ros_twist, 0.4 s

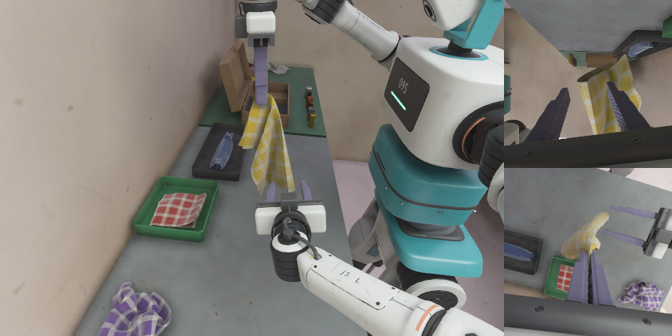R 445 41 392, -8 -2 -100, -13 99 -1, 3. L 364 91 193, 0 -96 -26, 98 5 -17, 62. Base. Camera 408 623 624, 7 -81 -58, -99 -12 4

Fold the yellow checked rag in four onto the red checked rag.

right_twist: {linear: {x: 0.000, y: 0.000, z: 0.000}, angular: {x: 0.00, y: 0.00, z: 0.00}}
right_gripper: {position: 0.005}
left_twist: {linear: {x: -0.002, y: -0.033, z: -0.012}, angular: {x: -0.02, y: 0.00, z: 0.00}}
left_gripper: {position: 0.062}
cmd_vel: {linear: {x: 0.000, y: 0.000}, angular: {z: 0.000}}
